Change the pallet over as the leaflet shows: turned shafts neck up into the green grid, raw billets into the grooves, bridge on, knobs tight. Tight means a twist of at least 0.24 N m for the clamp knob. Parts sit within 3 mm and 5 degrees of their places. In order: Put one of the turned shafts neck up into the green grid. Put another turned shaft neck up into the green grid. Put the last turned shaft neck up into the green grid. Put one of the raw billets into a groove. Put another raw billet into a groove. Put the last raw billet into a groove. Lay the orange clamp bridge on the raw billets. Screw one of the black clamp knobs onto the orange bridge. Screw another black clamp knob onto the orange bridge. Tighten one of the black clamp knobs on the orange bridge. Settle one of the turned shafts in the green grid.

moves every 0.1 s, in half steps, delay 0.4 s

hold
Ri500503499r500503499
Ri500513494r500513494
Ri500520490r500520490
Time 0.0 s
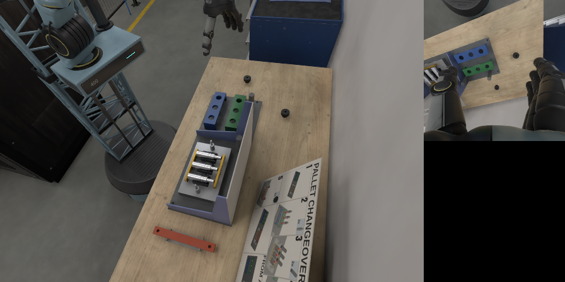C556 R495634458500600500561500579152t500408676i530590678m500590678r470590678e397504447

Ri500527483r500527483
Ri500521485r500521485
Ri500513490r500513490
Ri500507494r500507494
hold
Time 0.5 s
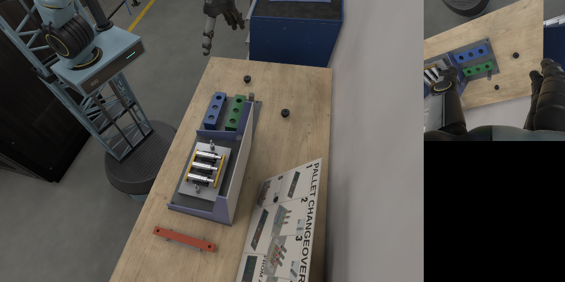C556 R495634458500600500561500579152t500408676i530606671m500590678r470606671e397504447

Rt500496498m500498500
Rt500492495m500499499
Rt500499499i500502498m500485505r500502498
Rt500522509m500485505
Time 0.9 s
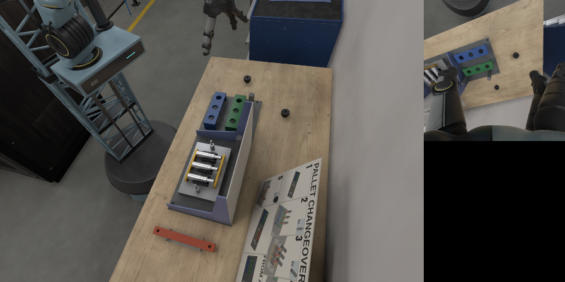C556 R495634458500600500561500579152t500407676i530624658m500590678r470624658e397504447

Rt500522509m500485504
Rt500523508m500485503
Rt500518505m500485503
Rt500514503m500485502
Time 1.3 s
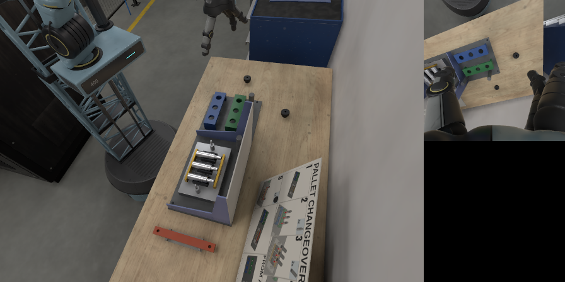C556 R495634458500600500561500579152t500404674i530622659m500582681r470622659e397504447

Rt500511502m500485501
Rt500509501m500485501
Rt500508500m500485500
Rt500507500m500488499
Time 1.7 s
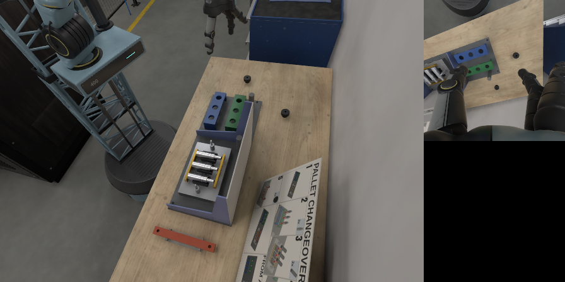C556 R495634458500600500561500579109t500430684i530622660m500563685r470622660e397504447

Rt500508500m500491499
Rt500506499m500489497
R499504490t500487492i500502498m500473490r500502498
R498510474502496500500t500482491i500503497m500487494r500503497
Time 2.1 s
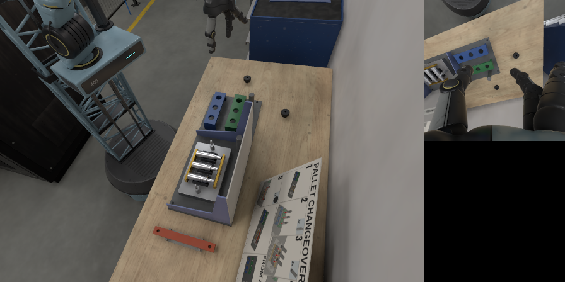C556 R495634458500600500561500579080t500441685i530622660m500544686r470622660e397504447

R495522446504494502500t500487493
R491532420504492504500t500499496m500503500
R489542399506488503500t500506498
R490546384506486503500t500509499
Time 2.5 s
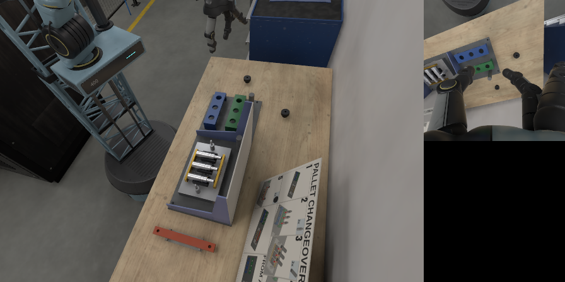C556 R495634457500600500561500579059t500440682i530621660m500523679r470621660e397504447

R487548377506486503500t500510500
R487550377506486503500t500511500
R487552377506486503500t500512500
R487552377506486503500t500512500
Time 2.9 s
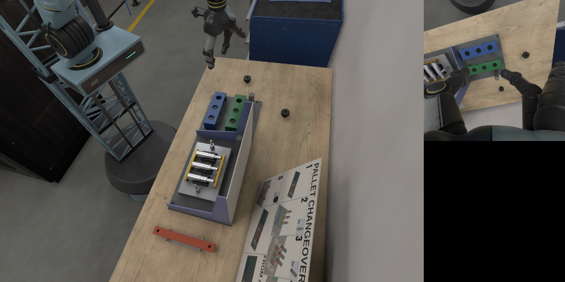C556 R493642440498600504555498584064t500436676i530621660m500523678r470621660e399506439

R489550376506486503500t500512500
R489550378506486501500t500512500
R489552378506488501500t500512500
R487554377506488501500t500512500
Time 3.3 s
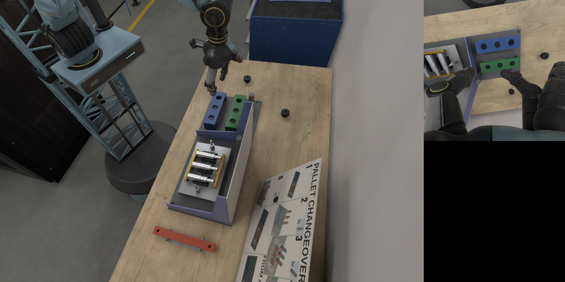C556 R491652413494599508545495589051t500449676i530621660m500523678r470621660e403513424

R487556379508486501500t500512500
R488558383508486501500t500504499i500503497m500493498r500503497
R489562401504490502500t500512496i500500499m500480493r500500499
R492566428502492502500t500503500i500504496m500502501r500504496
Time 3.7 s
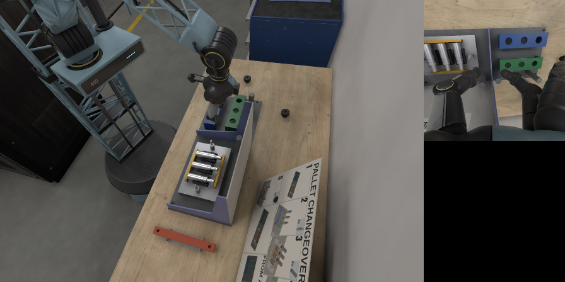C556 R488663388491599513536491593038t500462676i530621660m500523678r470621660e406523407

R497558460t500501500m500504501
R498544482t500500501i500503497m500511503r500503497
R500524496t500501501i500503497r500503497
Ri500503497r500503497
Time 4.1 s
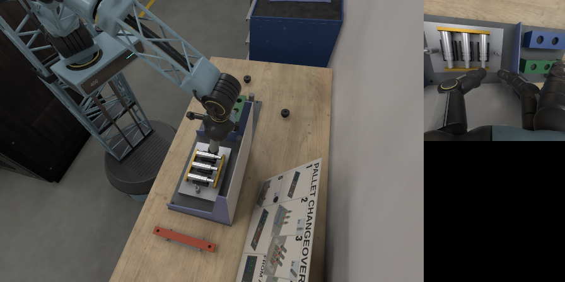C556 R486676365488598518528486595015t500473674i530618662m500512674r470618662e408537390

R500502500i500507494r500507494
R500500500
Ri500507494r500507494
hold
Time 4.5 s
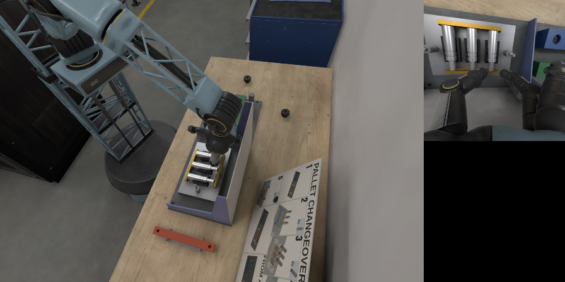C556 R486684361487598518527486595025t500474676i530617663m500522678r470617663e411544384

hold
hold
R500510500502498500500t500503500m500498500
R498522500502498498500t500506498i500499501m500493498r500499501
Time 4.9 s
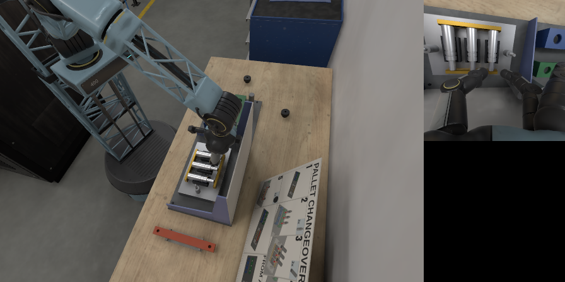C556 R486684361488598518527486595025t500474676i530623659m500523678r470623659e411544385

R498532498t500501500i500500499m500500501r500500499
R500534500t500502500i500500499m500498500
R502532500t500508497i500498502m500489496r500498502
R500526500502500500500t500500501i500505496m500500501r500505496
R498518500t500498501i500505496r500505496
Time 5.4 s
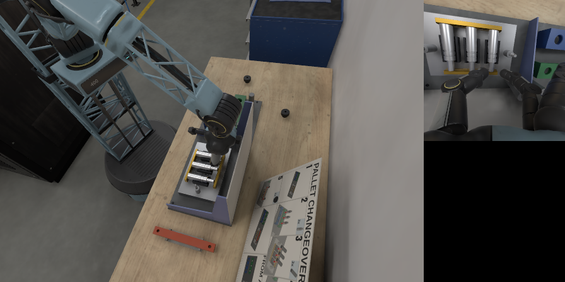C556 R486686361488598518526485595020t500477676i530625657m500521677r470625657e411546383

R498512500m500506502
R500508500t500497501
Rm500501500
Rt500497501
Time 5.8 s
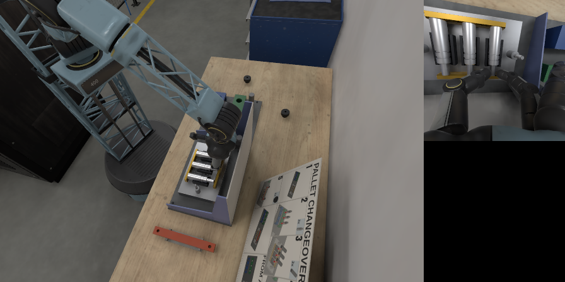C556 R486693361488597519526484595010t500481674i530621660m500514676r470621660e413550381

hold
Rt500500501m500498500
R500504500t500504501m500495500
Rt500504500m500495500
Rt500499500m500495500
R502504502m500495500
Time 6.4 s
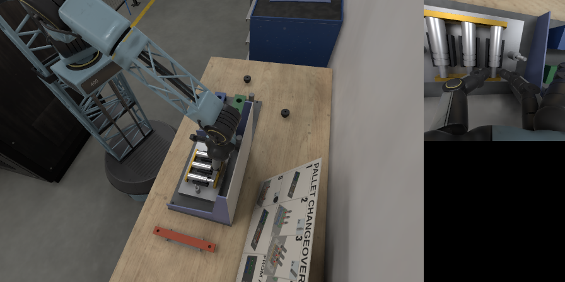C556 R485695361488597519526484595018t500479675i530625657m500520678r470625657e413550381

Rt500505498i500499501m500493497r500499501
Rt500515495i500495504m500481491r500495504
Rt500523490i500493506m500470483r500493506
R500502502500500498500t500524489i500493506m500468482r500493506
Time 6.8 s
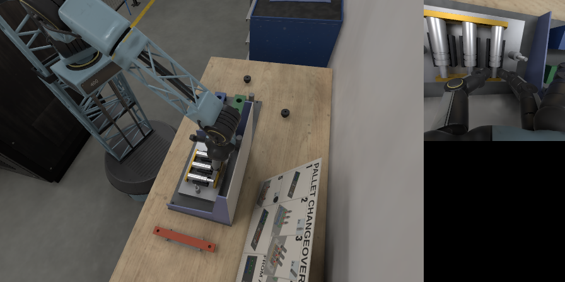C556 R485695361488597519526484595012t500480676i530625657m500516678r470625657e413550381

R500498502497500492500i500492506r500492506
R498492502494500482500i500492506r500492506
R496480502491498471500i500492506r500492506
R494472503489498461500t500521491i500492505m500471485r500492505
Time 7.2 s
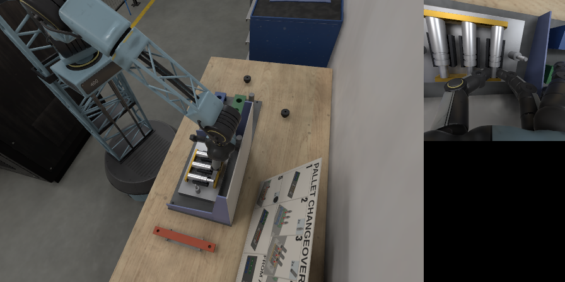C556 R485695361488597519526484595008t500482675i530620661m500513677r470620661e413551381

R490464501486500451500t500517493i500492505m500476488r500492505
R488462503485500447500t500520491m500471485
R488462501486500449500t500523489i500495503m500468482r500494503e401456491
R490466501488500455500i500496502
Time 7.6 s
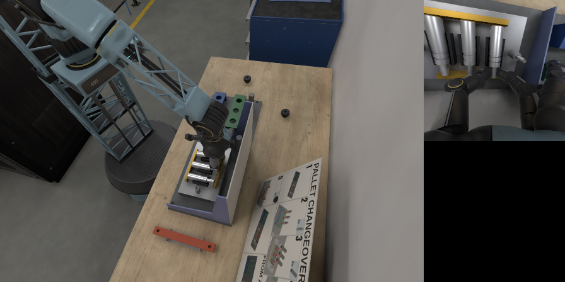C556 R485692361503599514523485596007t500483675i530610668m500513677r470611668e407545381

R494472501489500463500r500496502
R494478501491500469500i500498501r500495502
R494474503491500467500i500497501
R494462505491500463500
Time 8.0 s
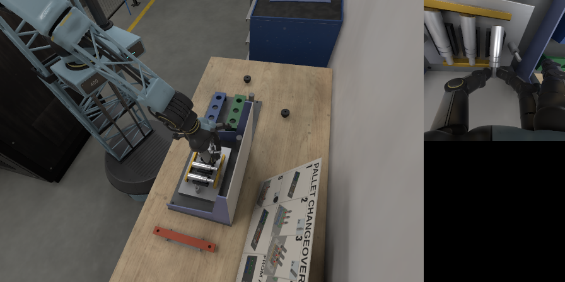C556 R484685361538593504519488598007t500483675i530603673m500513677r470602673e388533381

R495450506486500457500i500497501r500498501
R501444514484500453500i500497501
R510450523482502459500
R517462533485504469500e487512487
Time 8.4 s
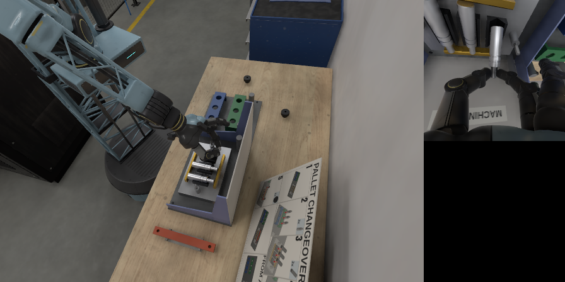C556 R484679362559581497516492598007t500483675i530598675m500513677r470596675e373532376

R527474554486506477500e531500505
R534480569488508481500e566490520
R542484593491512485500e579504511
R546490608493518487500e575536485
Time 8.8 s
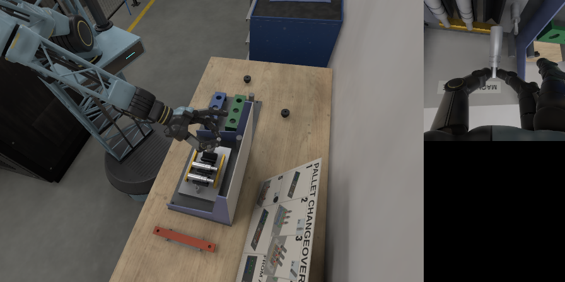C556 R485667365579560488516498599007t500483675i530595676m500513677r470595676e358535370

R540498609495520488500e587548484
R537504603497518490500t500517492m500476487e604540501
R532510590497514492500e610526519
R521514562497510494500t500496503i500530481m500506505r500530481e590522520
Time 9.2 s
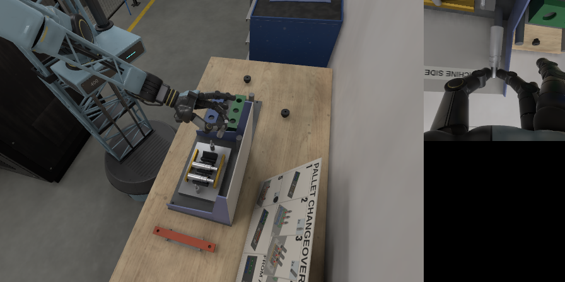C556 R493663381585548478524503597003t500484674i530595676m500510676r470595676e369535372

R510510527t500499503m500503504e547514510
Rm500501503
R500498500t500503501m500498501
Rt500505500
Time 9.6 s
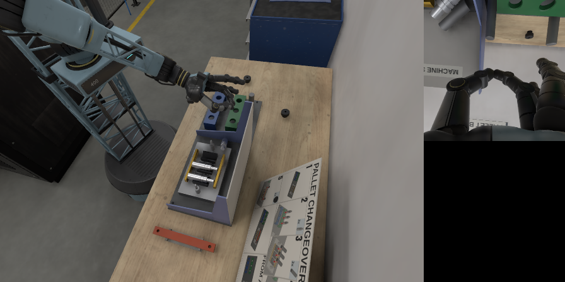C556 R500663401585542467535503594000t500488673i530596675m500505674r470596676e389543372

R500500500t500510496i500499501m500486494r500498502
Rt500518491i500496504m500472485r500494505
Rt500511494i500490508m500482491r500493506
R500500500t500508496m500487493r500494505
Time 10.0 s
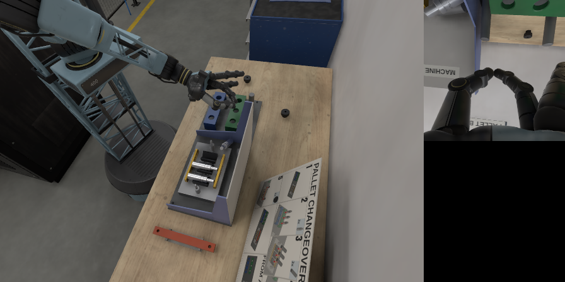C556 R501664403585541466536503593000t500487676i530624658m500508679r470624658e395545374

R499500494501496506500t500501498i500498502m500495496r500499501
R497502488503490512500t500491499i500506495m500509499r500504496
R492502479506484518500t500485500i500509492m500516501r500507494
R490504473508478523500m500515502r500505496
